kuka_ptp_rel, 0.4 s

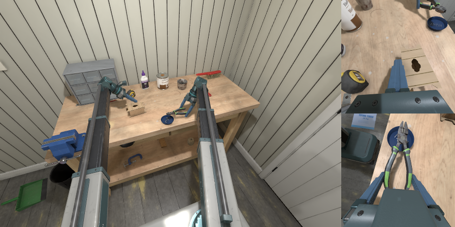R joints 24 159 174 24 -104 -119, 709 -358 909, -6 46 -89, 99 14 1, 72. L joints -4 232 233 42 -90 -91, 902 -52 943, -6 -67 -74, -100 9 0, 0. Torso joints 632. Camera 41 -29 1588, 69 -24 -68, -33 -94 0

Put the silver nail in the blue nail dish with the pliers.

R: PTP_REL {A1 0.24, A2 -1.0, A3 -1.0, A4 -0.61, A5 0.08, A6 -0.33}
R: GRIP(63.9)
L: PTP_REL {A1 -0.06, A2 -0.6, A3 -0.5, A4 -0.13, A5 0.01, A6 0.07}
